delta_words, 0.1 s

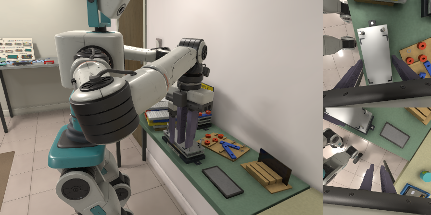R 77 325 549, 0 100 0, 69 0 -73, 20. L 99 447 786, 0 100 0, 90 0 44, 91. Base. Camera 500, 1 37 93, 100 -2 0

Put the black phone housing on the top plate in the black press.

R right 33 down 7 away 5 ccw 17 open 37 L right 1 up 28 tipaway 0 B500500500
